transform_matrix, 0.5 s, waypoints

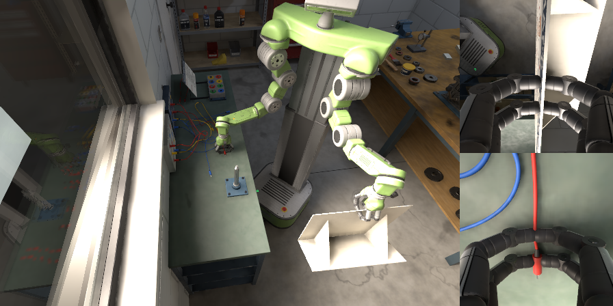R 314 -321 -5, 0 0 -100, -80 61 0, 0, tips 19 -5 128, 18 3 128, -18 11 128, -18 -10 128. L 366 493 280, 0 1 -100, 70 72 1, 0, tips 18 13 129, 18 -2 128, -18 -2 129, -18 13 129. Base. Camera 1071 376 1250, -48 -41 -78, -64 77 -1
right matrix: -0.606 -0.796 0.001 0.314 -0.796 0.606 0.000 -0.321 -0.001 -0.001 -1.000 -0.005; gripper: 0.000; thumb: 0.019 -0.005 0.128; index: 0.018 0.003 0.128; middle: -0.018 0.011 0.128; ring: -0.018 -0.010 0.128
left matrix: -0.716 0.699 0.004 0.366 0.699 0.715 0.006 0.493 0.002 0.007 -1.000 0.280; gripper: 0.000; thumb: 0.018 0.013 0.129; index: 0.018 -0.002 0.128; middle: -0.018 -0.002 0.129; ring: -0.018 0.013 0.129
base: 0.000 0.000 0.000

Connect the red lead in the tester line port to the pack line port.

right matrix: -0.613 -0.790 -0.001 0.316 -0.790 0.613 -0.001 -0.323 0.001 0.000 -1.000 0.012; thumb: 0.019 0.013 0.113; index: 0.018 -0.024 0.104; middle: -0.018 -0.018 0.104; ring: -0.018 0.019 0.104
left matrix: -0.716 0.699 0.007 0.366 0.699 0.715 0.009 0.493 0.001 0.011 -1.000 0.281; thumb: 0.018 0.002 0.122; index: 0.018 0.014 0.115; middle: -0.018 0.015 0.114; ring: -0.018 -0.005 0.118
